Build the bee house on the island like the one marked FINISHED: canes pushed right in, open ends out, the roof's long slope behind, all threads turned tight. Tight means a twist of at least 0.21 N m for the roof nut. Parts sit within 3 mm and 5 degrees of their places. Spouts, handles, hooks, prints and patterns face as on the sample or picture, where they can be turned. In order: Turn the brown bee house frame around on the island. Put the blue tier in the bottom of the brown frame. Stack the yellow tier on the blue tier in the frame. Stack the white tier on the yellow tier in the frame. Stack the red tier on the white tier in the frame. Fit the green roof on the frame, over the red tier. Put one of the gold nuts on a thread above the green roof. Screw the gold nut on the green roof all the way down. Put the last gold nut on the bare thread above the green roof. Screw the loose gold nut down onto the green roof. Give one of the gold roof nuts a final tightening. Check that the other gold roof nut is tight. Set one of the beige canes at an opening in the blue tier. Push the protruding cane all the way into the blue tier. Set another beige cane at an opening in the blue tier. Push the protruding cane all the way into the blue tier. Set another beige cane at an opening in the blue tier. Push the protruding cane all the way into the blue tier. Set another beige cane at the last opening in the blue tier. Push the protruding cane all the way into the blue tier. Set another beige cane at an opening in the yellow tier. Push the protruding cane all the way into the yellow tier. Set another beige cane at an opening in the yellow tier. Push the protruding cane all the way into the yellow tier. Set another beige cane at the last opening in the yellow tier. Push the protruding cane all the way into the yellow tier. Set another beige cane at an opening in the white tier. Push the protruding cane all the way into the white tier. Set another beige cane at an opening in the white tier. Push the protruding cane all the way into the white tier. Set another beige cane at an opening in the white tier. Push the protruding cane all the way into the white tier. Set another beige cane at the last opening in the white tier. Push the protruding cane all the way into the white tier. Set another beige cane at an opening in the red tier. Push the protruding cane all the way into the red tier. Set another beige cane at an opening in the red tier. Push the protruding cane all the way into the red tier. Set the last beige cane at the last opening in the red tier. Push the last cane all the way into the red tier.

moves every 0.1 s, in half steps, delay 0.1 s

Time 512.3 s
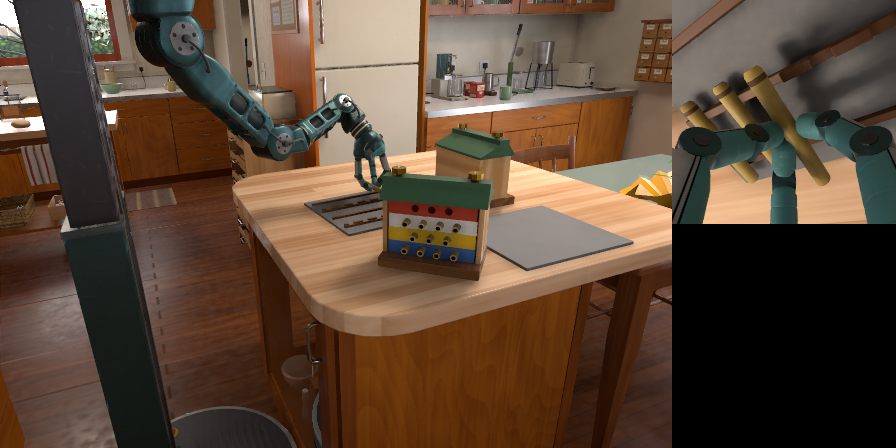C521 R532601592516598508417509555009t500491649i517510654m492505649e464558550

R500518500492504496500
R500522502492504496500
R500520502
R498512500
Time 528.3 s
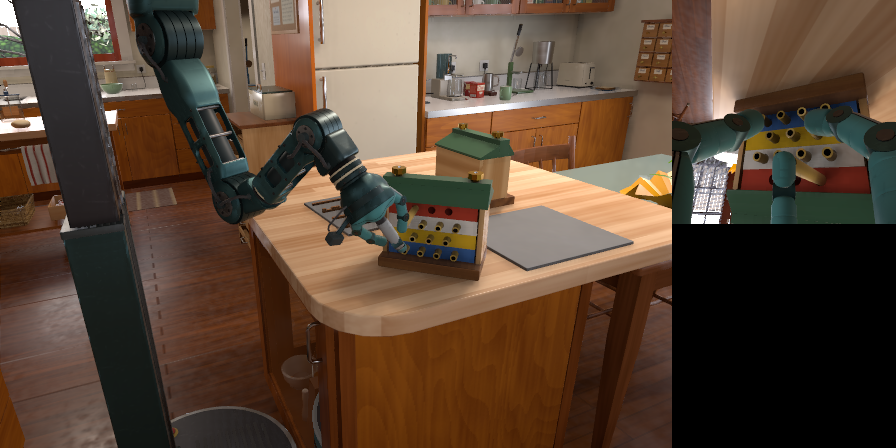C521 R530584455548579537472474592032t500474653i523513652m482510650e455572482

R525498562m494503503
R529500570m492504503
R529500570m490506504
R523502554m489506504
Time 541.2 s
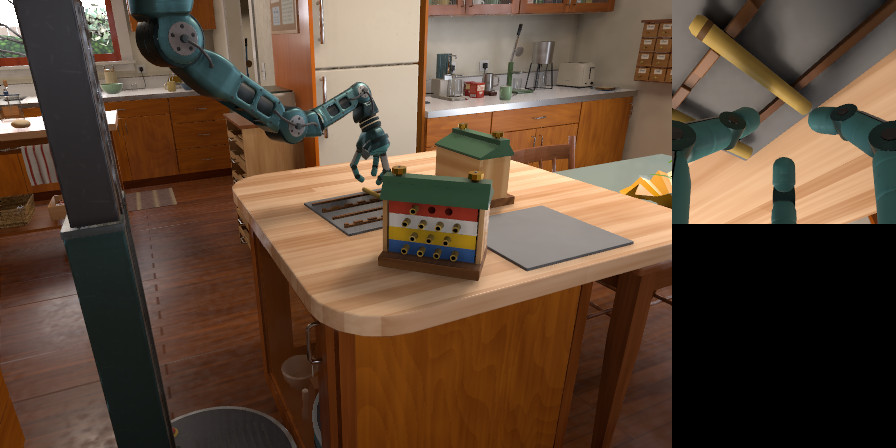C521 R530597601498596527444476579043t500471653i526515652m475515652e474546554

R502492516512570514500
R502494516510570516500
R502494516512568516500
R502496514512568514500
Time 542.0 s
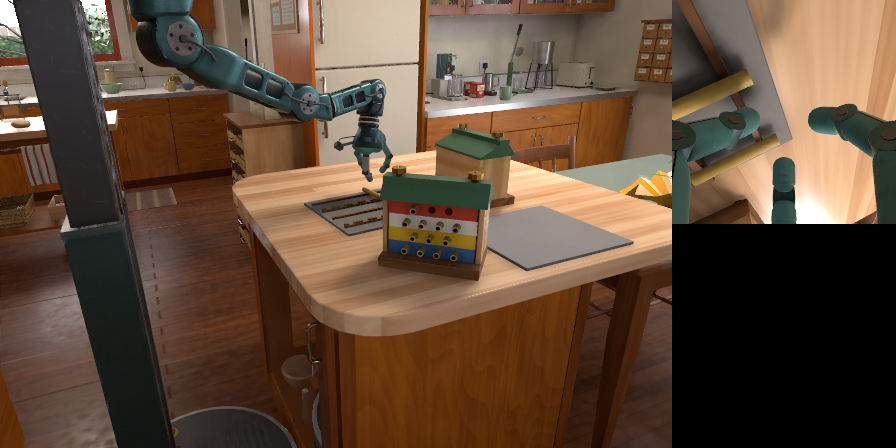C521 R531595608514591539544459580043t500471653i526515652m475515652e481535556

R504500504508570516500
R504502500508570518500
R502502492504568518500
R500504484498568518500
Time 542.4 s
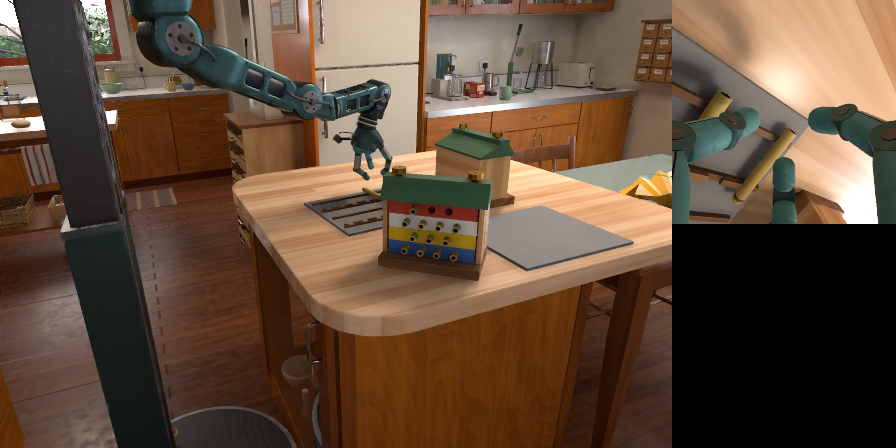C521 R532595608521592534582464545043t500471653i526515652m475515652e483534555

R498504478494568520500
R496506474490568520500
R494506470486568516500
R492506466484568514500
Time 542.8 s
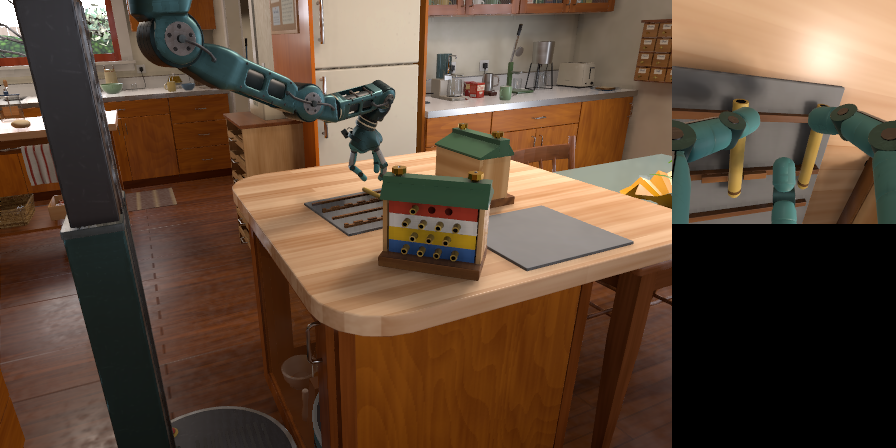C521 R531597602522596515598478499043t500471653i526515652m475515652e484536553

R490508462484568510500
R490510462482566506500
R492510466484556502500
R494510474488542500500
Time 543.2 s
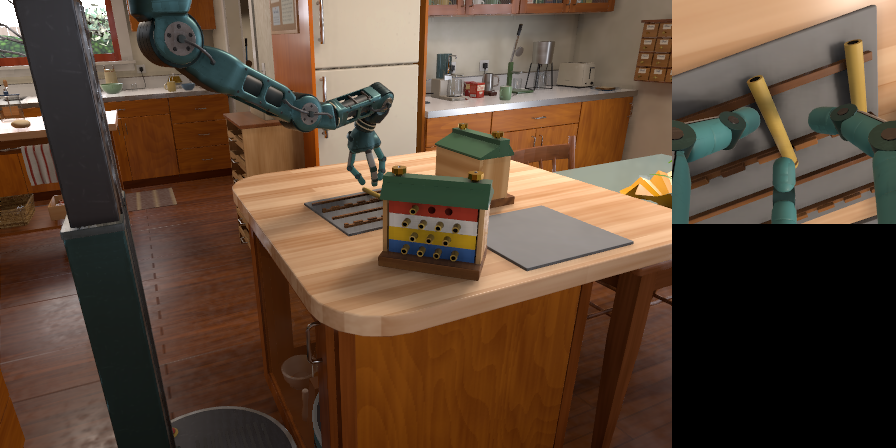C521 R529598594519598494588480457043t500471653i526515652m475515652e481542550

R496510484494524500500
R500506494496512500500
R500502498
hold
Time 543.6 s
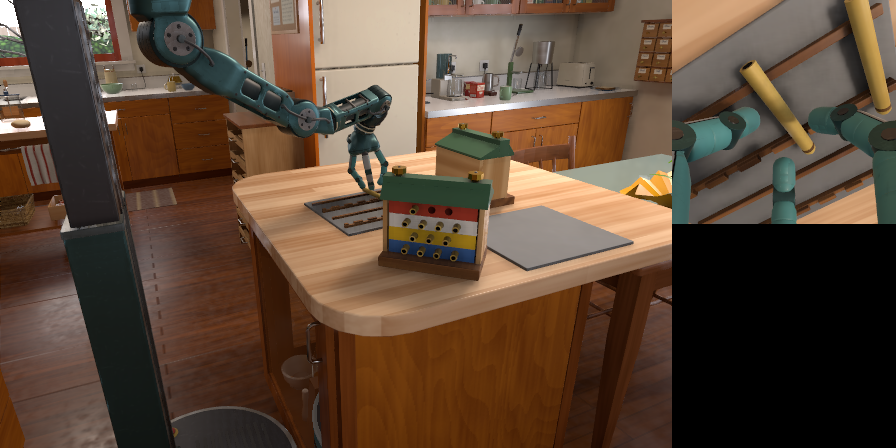C521 R529600591518598488582478447043t500471653i526515652m475515652e480543549

hold
R500518500t500506500i496498500m504498500
R500534500502498498500
R500534500i496498500m504498500
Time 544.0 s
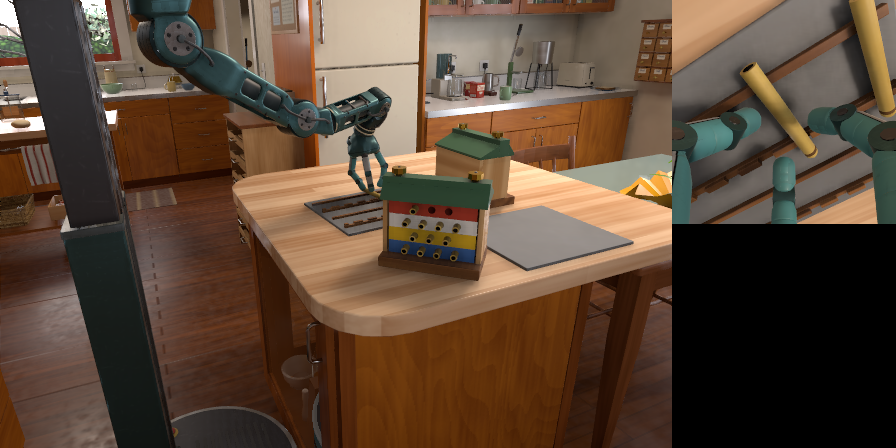C521 R529604591518598488582478447037t500475653i523514652m477513652e480544549

R500522500i499499500m501499500
R500510500t500506498i492496497m508496497
Rt500501500i498499500m502499500
Rt500504498i495497498m505497498
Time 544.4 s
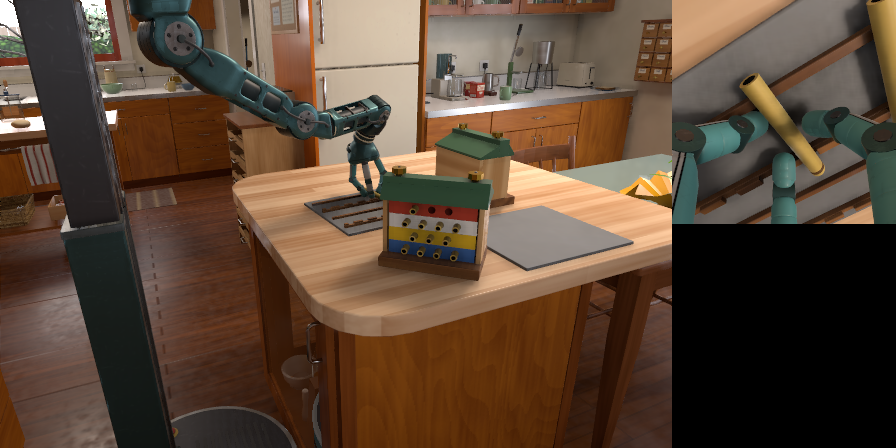C521 R529607591519598489582478447025t500480652i518511651m482510651e480545549

Rt500498501i502501502m498501502
Rt500501501i500500501m500500501
R498500498t500506501i496497501m504497501
Rt500504500i492495500m508495500
R498498498t500505500i496498500m504498500
Rt500505500i500500499m504497500
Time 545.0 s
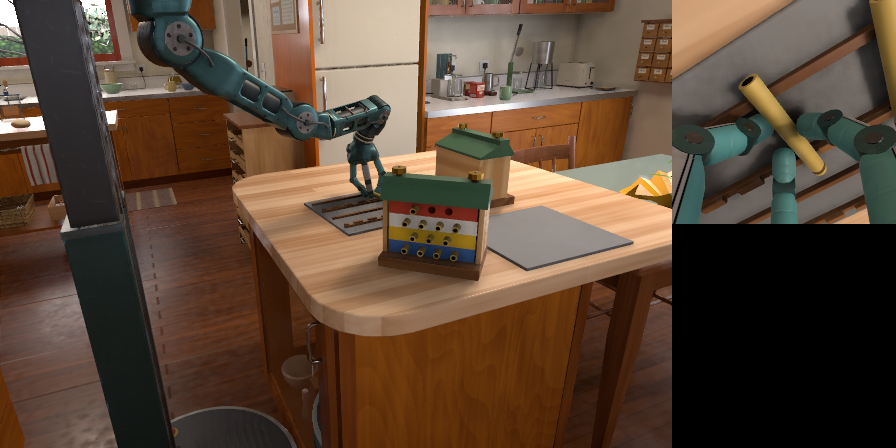C521 R528607591519598489582478447019t500483653i516509653m486508653e479545548

Rt500504498i494497497m503498498
Rt500508496i487493494m510495495
Rt500511493i481489490m514492491
Rt500511494
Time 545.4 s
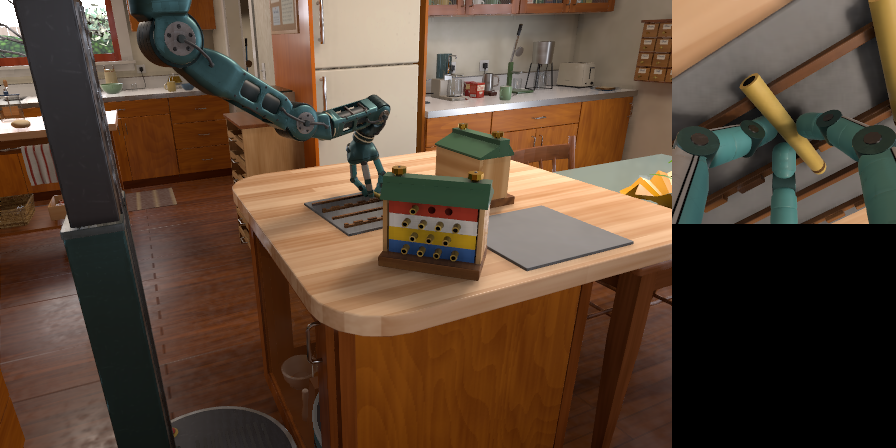C521 R528606591519598489582478447013t500486652i516509653m490506651e479545548

hold
hold
hold
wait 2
R500498500
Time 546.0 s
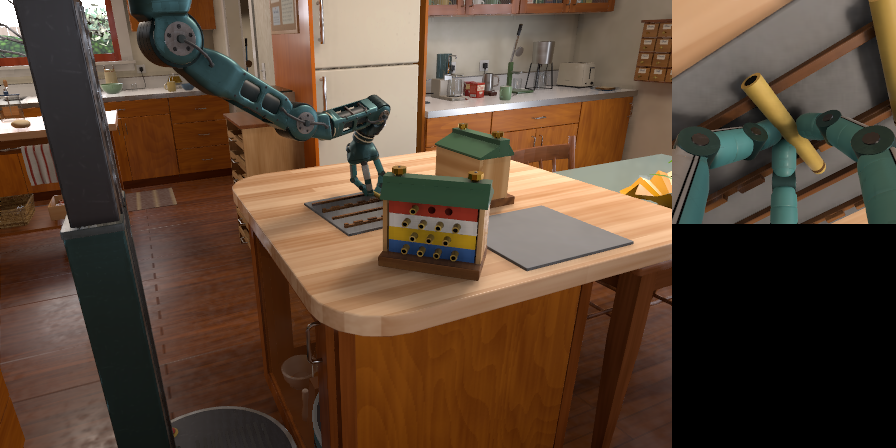C521 R528606591519598489582478448010t500489650i517510653m492505650e479545548

R500494500
R500488500
R500482500t500504498i486492493m505497497
R500480500
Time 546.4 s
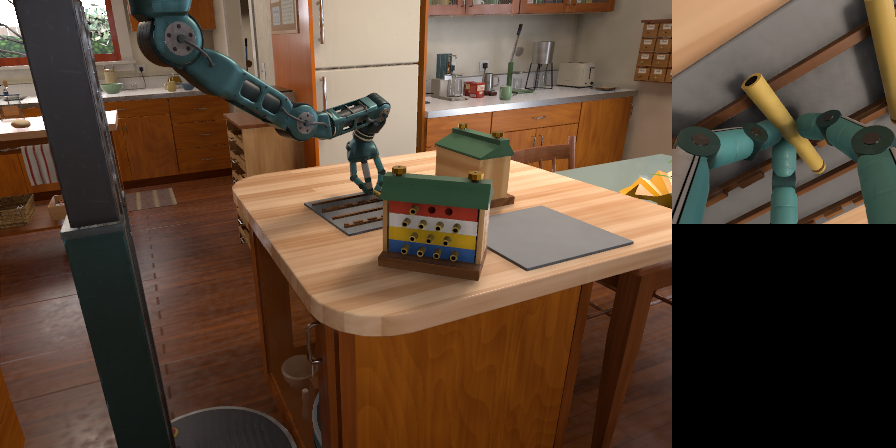C521 R528604591519598489582478447010t500489650i517510653m492505650e479545548

R502478500502498498500
R508474494504492492500
R516474484508484484500
R524490472514472472500
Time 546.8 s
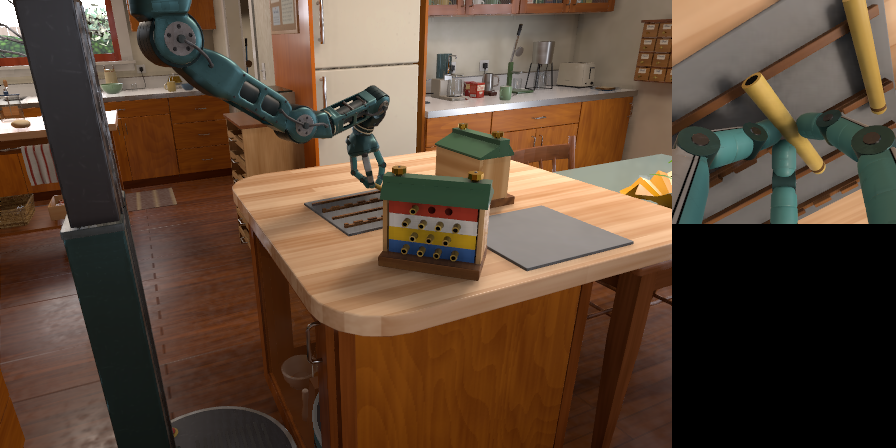C521 R530599590525597493584475452010t500489650i517510653m492505650e478549546

R530506460516462460500
R527512446512454454500t500505497i484491492m507496496
R521508436509450452500t500505498i485491493m506497497
R513502424501448452500
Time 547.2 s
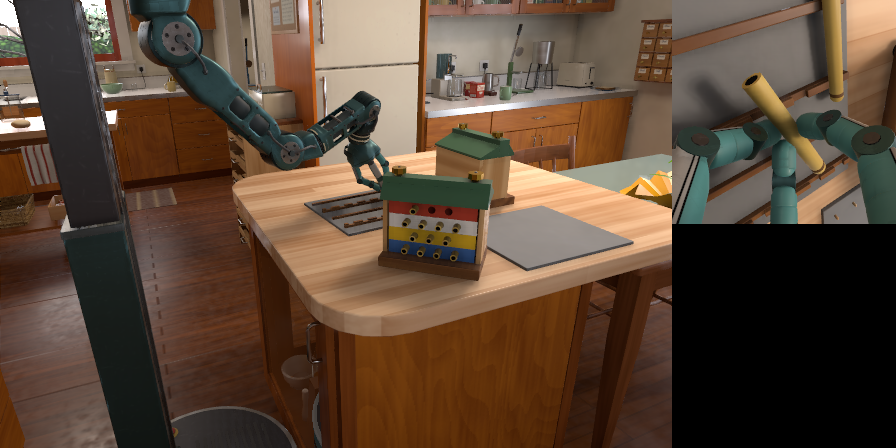C521 R537600580553583516584451476010t500489650i517510653m492505650e468564533

R503496414493448450500t500506497i483490491m507496495
R493490400483448452500t500507496i482489490m509495494
R485486388474450456500t500508496i481489489m510494494
R477486382468452462500
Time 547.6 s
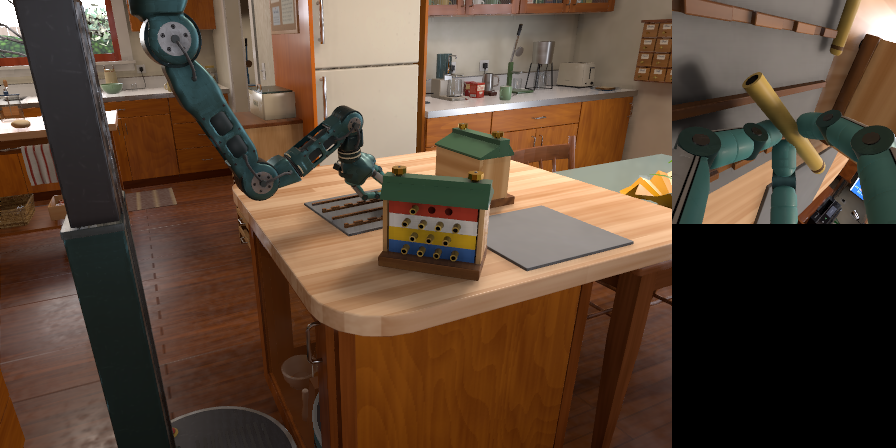C521 R536597558569564532564424513010t500490650i517510653m492505649e453576519

R469486380464456468500
R461486380460458476500t500506497
R453488383458462482500
R447490385458464488500
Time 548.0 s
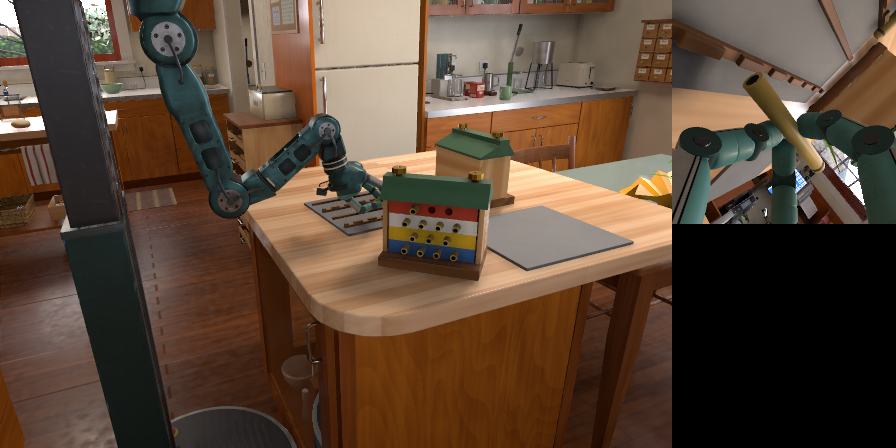C521 R528594532570561538538423551009t500490650i517510653m492504650e439581509

R445490387458464494500
R449490385458464500500
R455490384460466504500
R467488380462468508500
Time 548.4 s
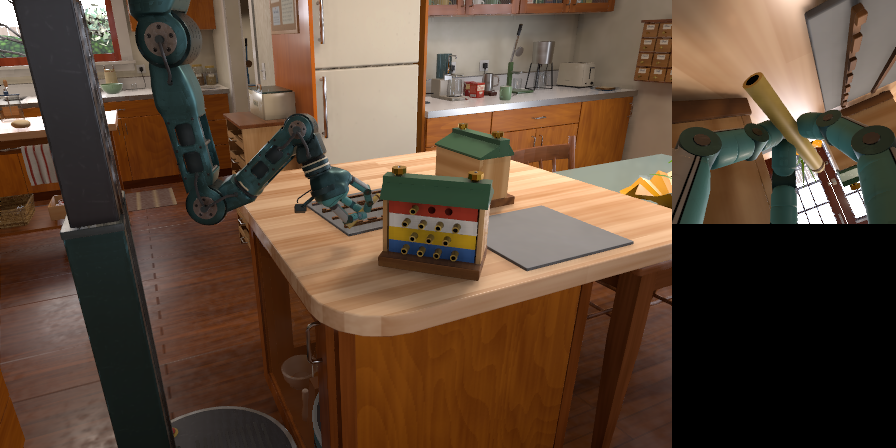C521 R516592507561571536519443580009t500490650i517510653m492504650e432582505

R481486376466470512500
R501484374472474514500
R517482374476476516500
R535478376478478518500
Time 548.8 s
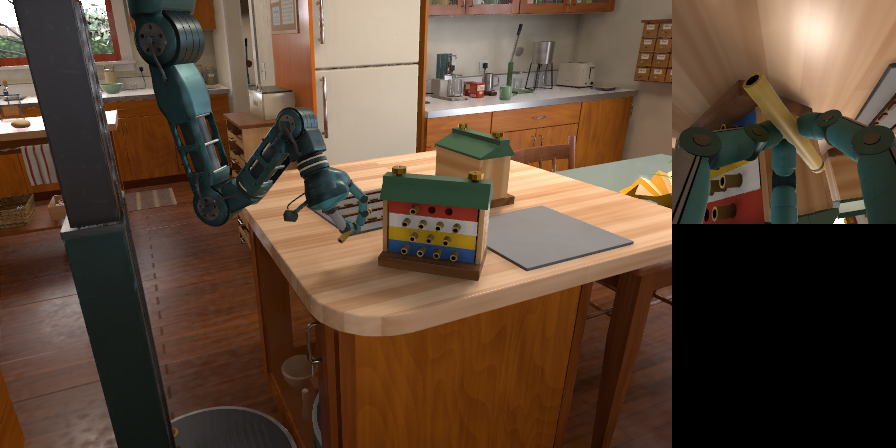C521 R514590480547583531505463593009t500490650i517510653m492504650e443579498

R551474385480478520500
R567472403482480522500
R579472425484480522500m510496494
R590472459486480524500m510496494
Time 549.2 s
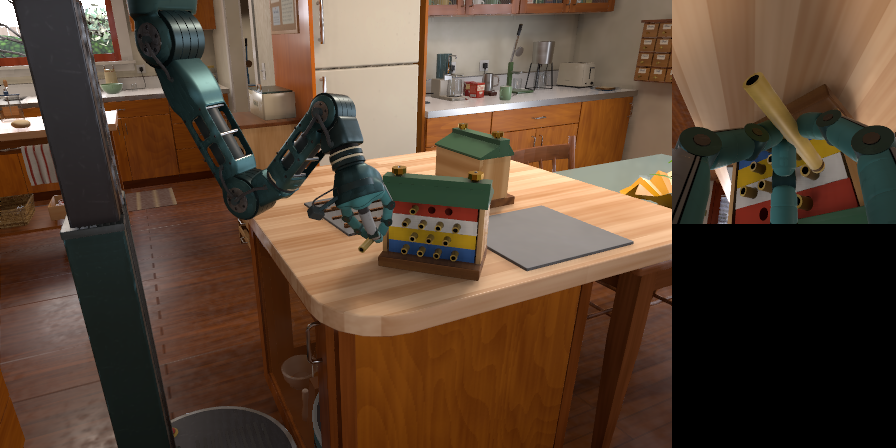C521 R526585458528593526495475597009t500490650i517510653m492504650e464568484

R596474491488482524500m510496494
R588478517490486520500m510496494
R572484531494490514500m510496494
R546490528498494508500i480489489m510496494
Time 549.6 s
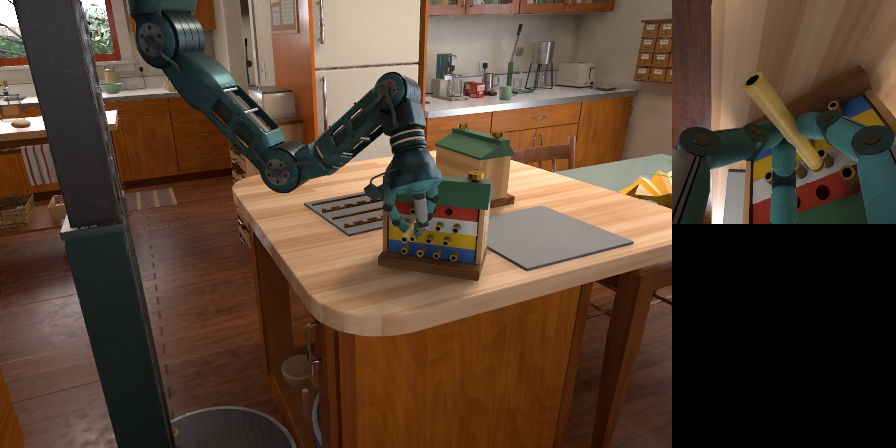C521 R544580459510597521488480597009t500490650i517510653m492504650e482554484

R522494520t500502499i485492493m506499497
R508498510m506499497
Rm506499497
Ri485492492m506499497
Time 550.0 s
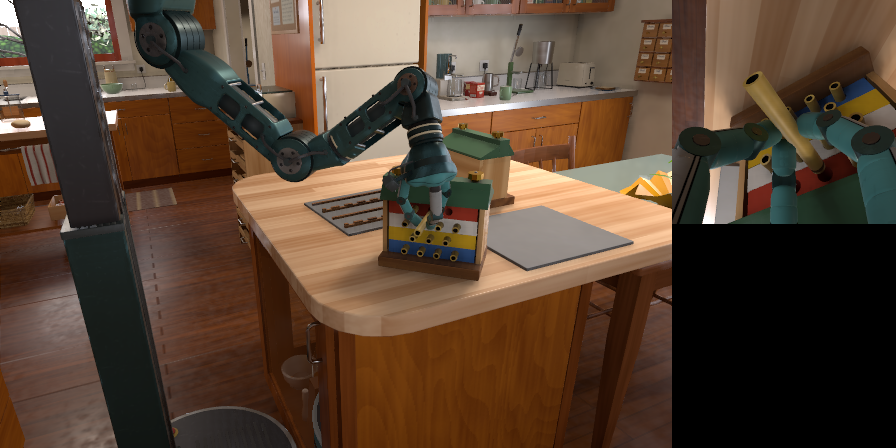C521 R547580462509597521487480597010t500489650i517510653m492505650e485552485

Ri485492492m506499497
R500500502i485492492m506499497
R500498506498498500500i485492492m506499497
R502494510496496500500i485492492m506499497
R504496514i485492492m506499497
